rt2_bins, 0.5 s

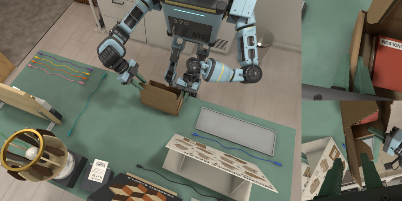R 603 -87 1100, -2 64 -77, -100 1 4, 30. L 519 104 910, 62 -1 -79, -2 -100 0, 9. Base. Camera 1051 191 1913, -41 -22 -88, -38 92 -6

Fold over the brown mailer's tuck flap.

0 128 146 125 128 128 128 186 128 128 128 128 128 128 255 128 128 128
